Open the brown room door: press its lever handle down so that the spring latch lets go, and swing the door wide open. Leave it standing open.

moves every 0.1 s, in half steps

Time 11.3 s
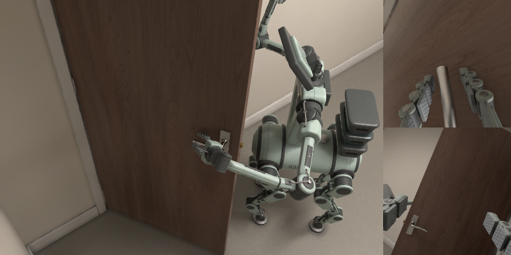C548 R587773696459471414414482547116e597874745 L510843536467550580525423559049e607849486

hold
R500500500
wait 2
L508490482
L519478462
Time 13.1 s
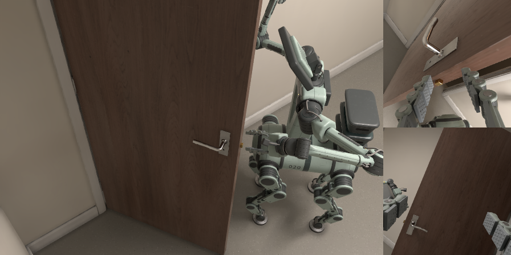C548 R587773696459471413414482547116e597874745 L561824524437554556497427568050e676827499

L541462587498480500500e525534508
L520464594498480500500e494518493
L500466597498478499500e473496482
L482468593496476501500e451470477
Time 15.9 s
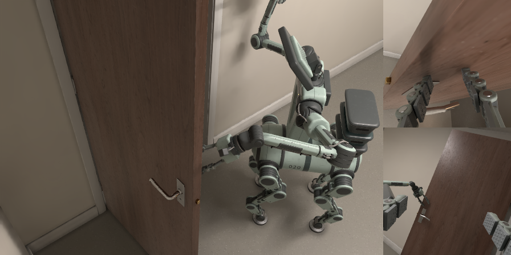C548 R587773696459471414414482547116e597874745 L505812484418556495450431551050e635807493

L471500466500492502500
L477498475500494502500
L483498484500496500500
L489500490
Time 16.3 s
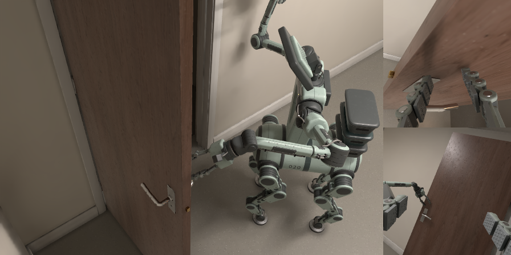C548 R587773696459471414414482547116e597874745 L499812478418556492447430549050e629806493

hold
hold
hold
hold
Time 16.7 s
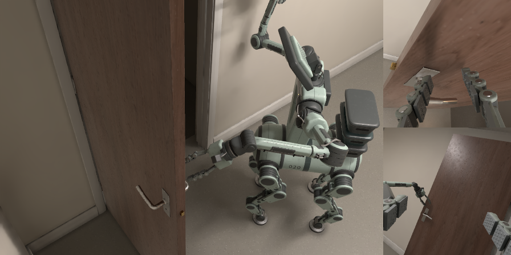C548 R587773696459471414414482547116e597874745 L499812478418556491447430549050e629806493

hold
L518500514500500500508
L538500529500500500525
L561498546
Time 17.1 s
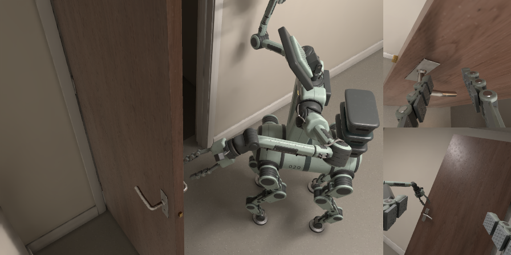C548 R587773696459471413413482547116e597874745 L503812481418556491447430549050e633806493

L577500559500500500540
L584500563500500500540
L582500562500500498540
L567502551500500498532
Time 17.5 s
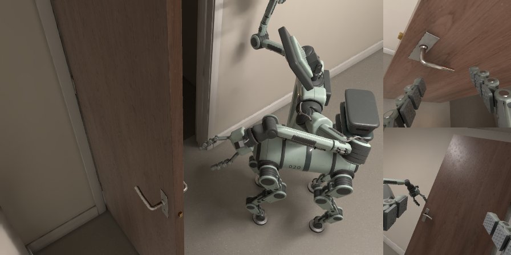C548 R587773696459471413413482547116e596874745 L520812494417555491448430549081e651806497

L547502538
L523502519
hold
L500500500
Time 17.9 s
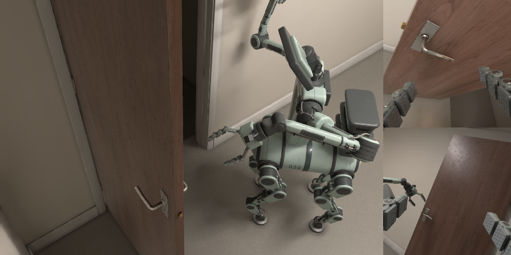C548 R587773696459471413413482547116e597874745 L526812499417555490448430549100e657806499

hold
hold
hold
hold
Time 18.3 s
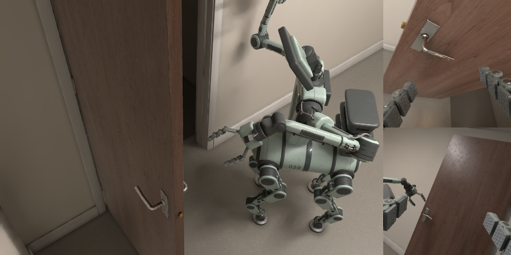C548 R587773696459471414414482547116e597874745 L526812499417556491448430549100e657806499

hold
hold
hold
hold
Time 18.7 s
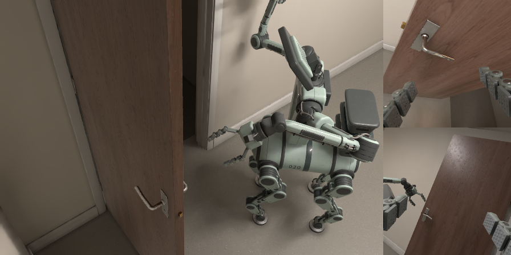C548 R587773696459471414414482547116e597874745 L526812499417556491448430549100e657806499

hold
hold
hold
hold
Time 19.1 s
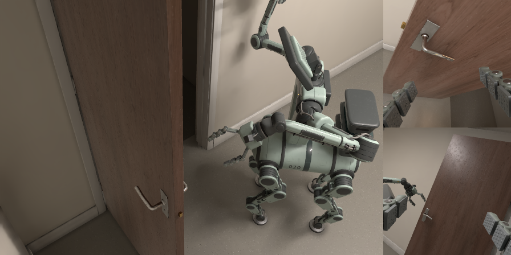C548 R587773696459471414414482547116e597874745 L526812499417556491448430549100e657806499

done
